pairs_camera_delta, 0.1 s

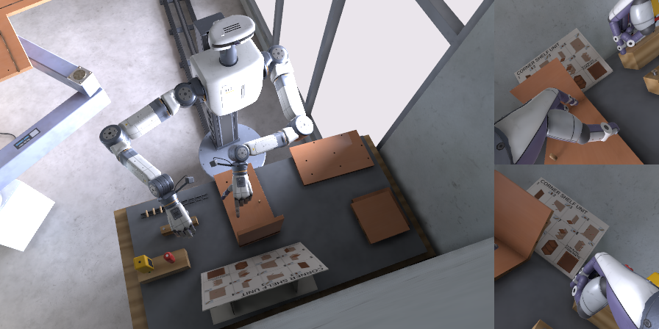R -209 260 1294, 26 67 69, 41 57 -71, 0, tips 21 44 80, 17 47 124, 7 44 74, -10 41 66, -23 39 60. L -38 170 1386, -3 76 65, -16 -65 74, 49, tips 72 -3 112, 21 -94 128, 5 -40 64, -10 -37 58, -22 -38 55. Base. Camera 1412, 0 -43 -90

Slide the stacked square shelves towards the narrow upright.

R: position x=+0 y=+0 z=+0 thumb thumb_x=+0 thumb_y=+0 thumb_z=+0 index index_x=+0 index_y=+0 index_z=+0 middle middle_x=+0 middle_y=+0 middle_z=+0 ring ring_x=+0 ring_y=+0 ring_z=+1 little little_x=+0 little_y=+0 little_z=+1 | L: position x=+1 y=+0 z=-1 grip=+15 thumb thumb_x=+16 thumb_y=+11 thumb_z=-12 index index_x=+0 index_y=-13 index_z=-4 middle middle_x=+1 middle_y=+0 middle_z=+0 ring ring_x=+0 ring_y=+0 ring_z=+0 little little_x=+0 little_y=+0 little_z=+0 | base forward=+0 left=+0 turn_left=+0.0
